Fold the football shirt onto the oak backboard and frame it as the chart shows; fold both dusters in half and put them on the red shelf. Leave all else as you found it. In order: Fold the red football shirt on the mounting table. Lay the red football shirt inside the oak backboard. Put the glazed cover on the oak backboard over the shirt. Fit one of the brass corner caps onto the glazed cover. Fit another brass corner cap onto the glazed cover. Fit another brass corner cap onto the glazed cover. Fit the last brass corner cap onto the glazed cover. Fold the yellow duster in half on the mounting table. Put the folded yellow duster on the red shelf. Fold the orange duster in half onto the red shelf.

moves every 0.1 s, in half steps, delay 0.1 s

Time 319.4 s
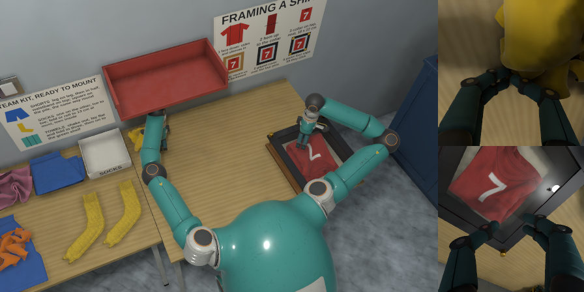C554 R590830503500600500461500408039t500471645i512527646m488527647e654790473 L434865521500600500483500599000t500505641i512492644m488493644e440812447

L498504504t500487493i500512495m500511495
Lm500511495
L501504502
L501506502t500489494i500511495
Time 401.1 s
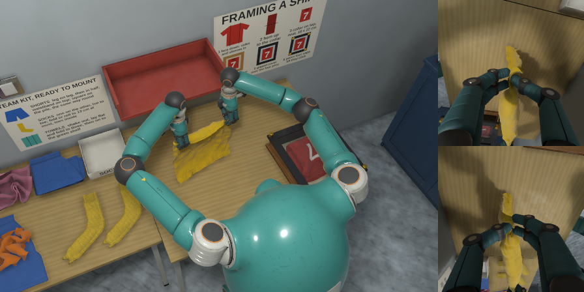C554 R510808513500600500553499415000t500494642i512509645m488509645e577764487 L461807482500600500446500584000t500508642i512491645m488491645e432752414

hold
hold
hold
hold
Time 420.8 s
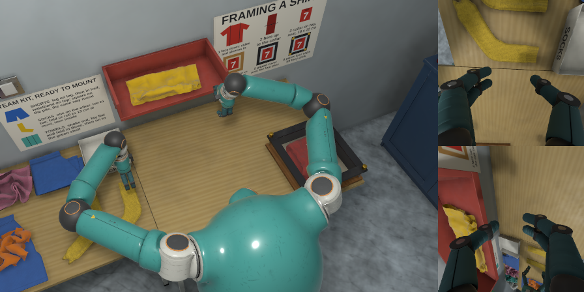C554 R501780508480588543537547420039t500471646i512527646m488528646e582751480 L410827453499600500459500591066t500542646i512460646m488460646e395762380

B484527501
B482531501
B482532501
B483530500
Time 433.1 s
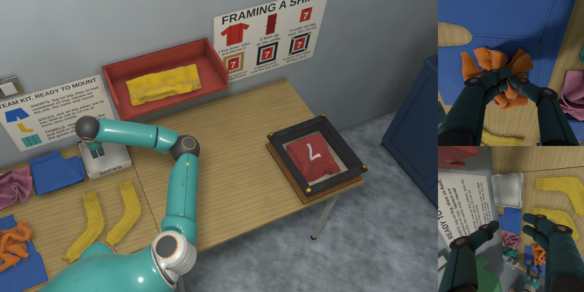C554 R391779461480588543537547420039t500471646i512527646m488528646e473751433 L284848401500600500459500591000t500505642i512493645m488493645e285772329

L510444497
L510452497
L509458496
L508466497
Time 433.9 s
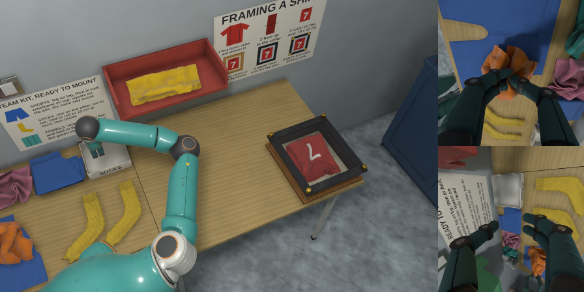C554 R391779461480588543537547420039t500471646i512527646m488528646e473751433 L288829399500600500459500591000t500505642i512493644m488493645e284763326

hold
hold
hold
hold
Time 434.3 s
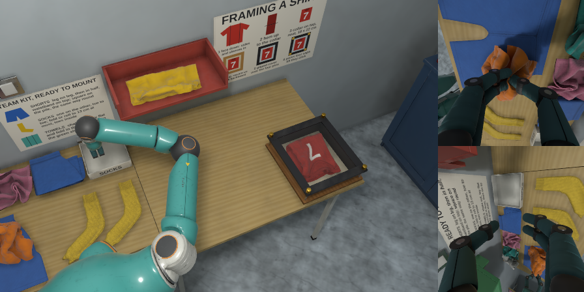C554 R391780461480588543537547420039t500471646i512527646m488528646e473751433 L288829399500600500459500591000t500505642i512493644m488493645e284763326

hold
R503504498498500501500 L500476500503494500500
R509506496497498502500 L502450499506488501500
R511508494495498504500 L502436499507484500500
R511512494494498505500 L502436499507484500500
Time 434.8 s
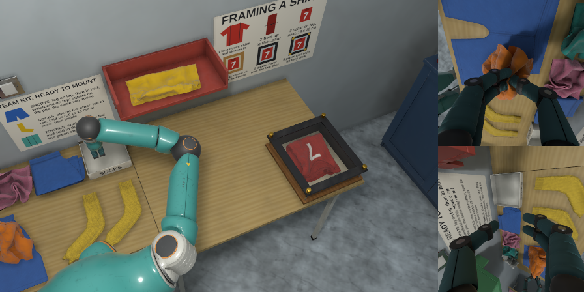C554 R392780461479588542537547420039t500471646i512527646m488528646e475752433 L288824400500600502455498589000t500505642i512493644m488493645e283761324

R512514496494498505500 L502434499506484501500e499464488
R512514496494498505500 L502428499506482501500
R512516493494498505500 L504422499507480500500
R514516492494498505500 L503418500509480498500
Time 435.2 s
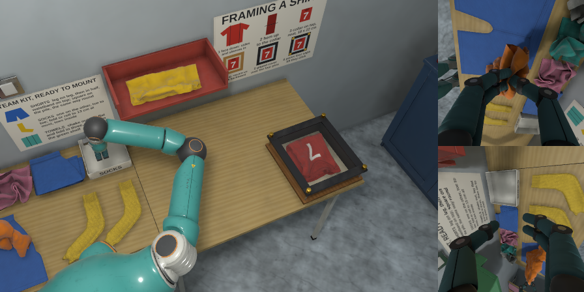C554 R395783459475589537536544418039t500471646i512527646m488528646e479754433 L288809399499600507444494582000t500505642i512493644m488493645e283754321

R517518492492496506500 L504414499510478500500
R517518492492496506500 L506412501508474501500
R518522494490496507500 L508408501510472500500
R520524493490496507500 L508410501511472502500
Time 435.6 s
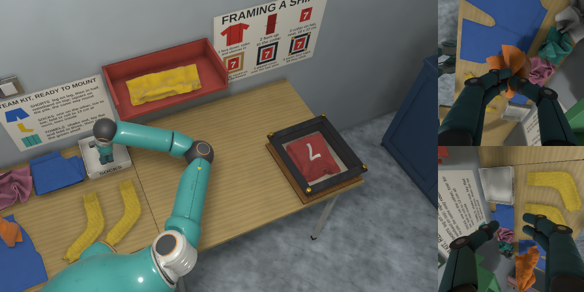C554 R398787457470590532537542417039t500471646i512527646m488528646e485758432 L289791399498599514430488571000t500505642i512494644m488493645e284747318

R521524492489496508500 L510414503513470500500
R520524490489496508500 L512420503513468500500
R521526492488496507500 L515428504514466502500
R523526490489496508500 L516440505514466502500
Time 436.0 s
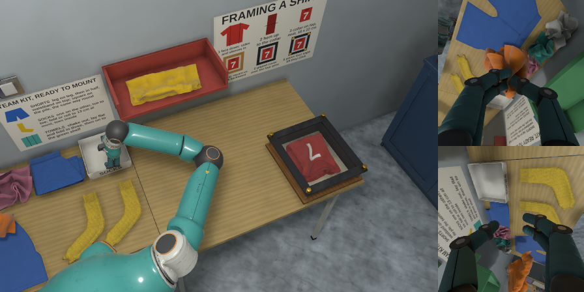C554 R402792455464590524537537415039t500471646i512527646m488528646e493762431 L292771400493597523416482551000t500504642i512494644m488494644e285740318

R523526490487496510500 L519456508513466498500
R523526490487496510500 L526468511511466494500
R523526490489496508500 L538474517510468493500
R523526490489496508500 L550478527510468493500
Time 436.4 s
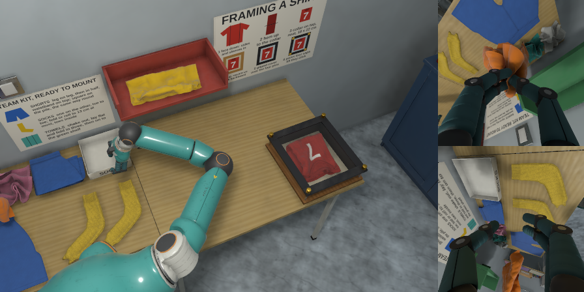C554 R407798453457589514537532413039t500471646i512527646m488528646e501766428 L296761402488595529406480526000t500504642i512494644m488494644e286736319

R521526492489494508500 L564480535510468493500e516482541
R520526493489496508500 L573482540510470493500e522480549
R518524491490496507500 L581484544508472491500
R520520493490496507500 L585486546508474491500
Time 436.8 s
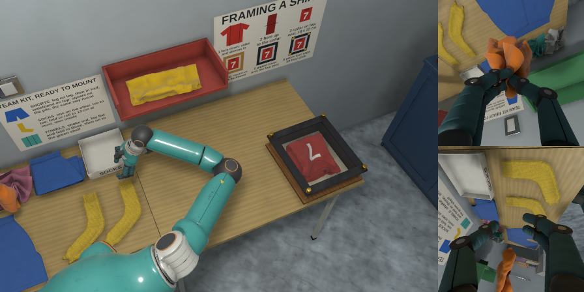C554 R411804450451587505538527412039t500471646i512527646m488528646e508770424 L309756409486593533401484502000t500504642i512494644m488494644e290733328

R520522493489496506500 L585492549508474491500
R515520494492498506500 L585490549510476493500
R514518495494498505500 L582492546508478494500
R515516494494498505500 L577494542506480495500
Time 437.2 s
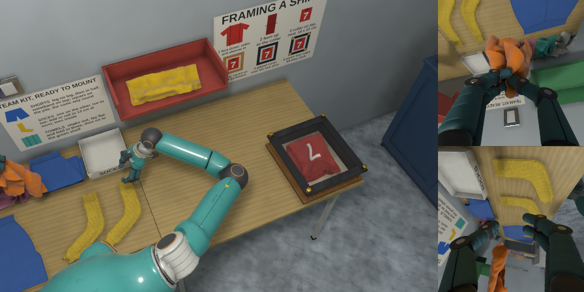C554 R415808449447585499539523411039t500471646i512527646m488528646e513773421 L328754419485592536402491482000t500504642i512494644m488494644e298730342

R514514495494498505500 L573496540506482495500
R511514494494496505500 L569496538506484495500
R509512496494498505500 L562498536506486495500
R509510496495498504500 L561498534504486495500
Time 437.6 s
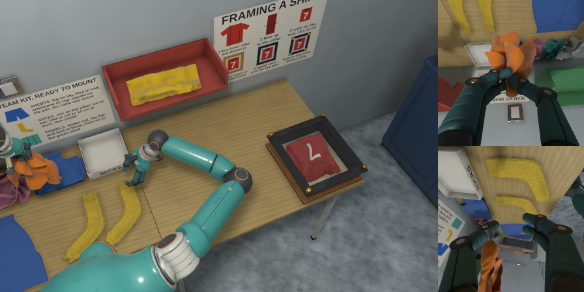C554 R418812447444583493541520411039t500471646i512527646m488528646e516775418 L344752428483591538405496468000t500504642i512494644m488494644e308727355

R509512496495498504500 L557500532504486495500
R508510497495498504500e509500496 L552500529505488496500
L530500517
hold
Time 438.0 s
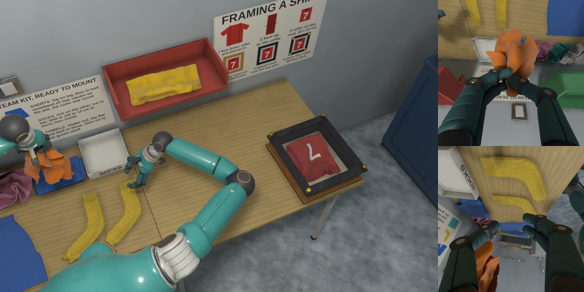C554 R420814446442581489541518411039t500471646i512527646m488528646e518776417 L357752436482591539409500458000t500504642i512494644m488494644e319725363

L499496498
hold
hold
R500502500
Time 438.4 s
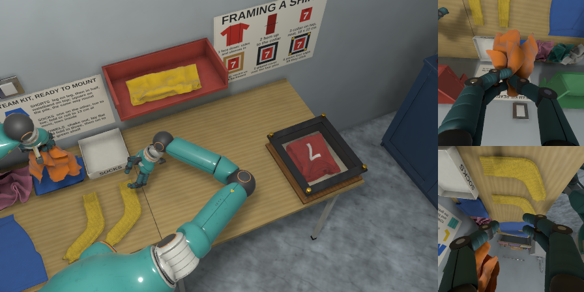C554 R420814446442581489541518411039t500471646i512527646m488528646e518775417 L358752436482590539409500458000t500504642i512494644m488494644e320725364

R500504500
R500504497 L500502503
hold
R500500500
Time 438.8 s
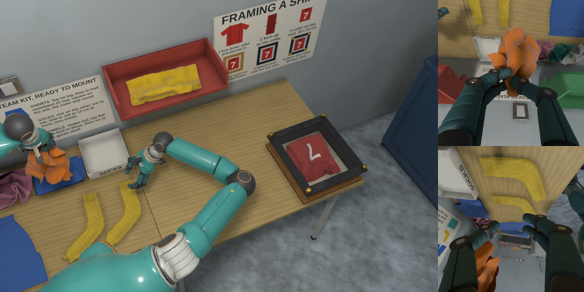C554 R420815446442581489541518411039t500471646i512527646m488528646e518776417 L358752436482590539409500458000t500504642i512494644m488494644e320725364

hold
hold
hold
B499499500
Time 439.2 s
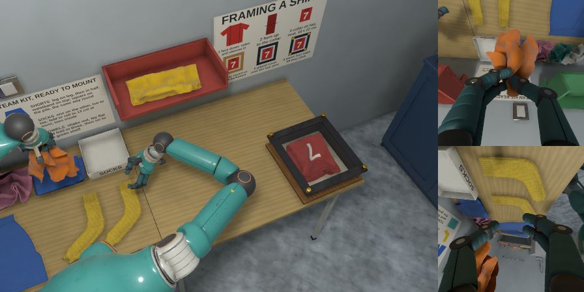C554 R420815446442581489541518411039t500471646i512527646m488528646e518776417 L358752437482590539409500458000t500504642i512494644m488494644e320725364

B497494500
B494488500
L504498499 B490481499
B487475499
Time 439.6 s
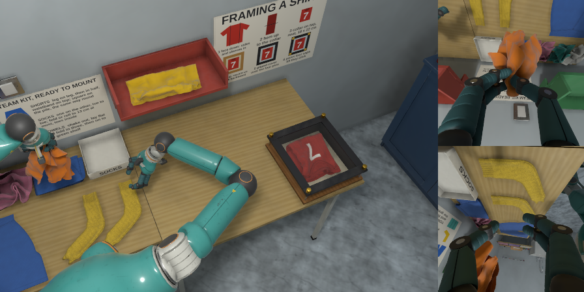C554 R422815446442581489541518411039t500471646i512527646m488528646e521776417 L360753436483590539409501458000t500504642i512494644m488494644e322725364

L504498499 B485471499
B483468499
B482467499
B482466500
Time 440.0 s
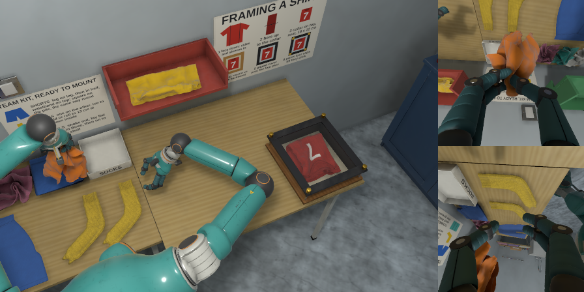C554 R437815445442581489541518411039t500471646i512527646m488528646e535776415 L375752436483590539409500458000t500504642i512494644m488494644e336725363

B483467500
B484470499
B486474499
B489479499
